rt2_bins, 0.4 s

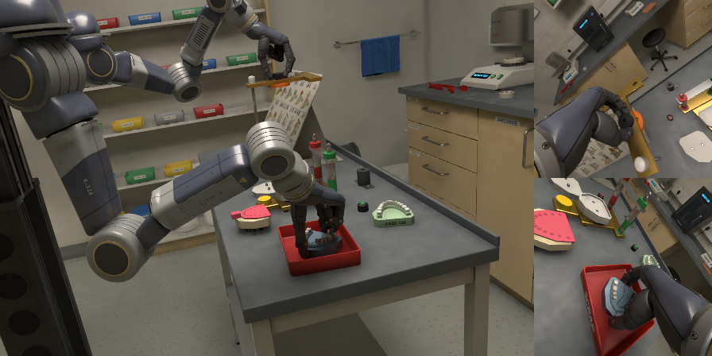R 477 -240 23, 1 -1 -100, 77 64 0, 67, tips 15 6 125, 24 87 125, 7 87 125, -10 42 56, -22 42 51. L 544 206 293, 0 0 -100, -100 2 0, 24, tips 15 -26 125, 24 -64 126, 6 -64 125, -10 -43 56, -22 -42 51. Base. Camera 285 -940 393, 16 94 -31, 97 -21 -13

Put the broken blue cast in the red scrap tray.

0 128 128 134 128 128 128 60 127 107 129 129 140 129 128 140 130 128 128 128 128 128 128 128 128 128 128 128 128 232 128 128 128 128 128 128 128 128 128 128 128 128 128 128 128 128 128 128
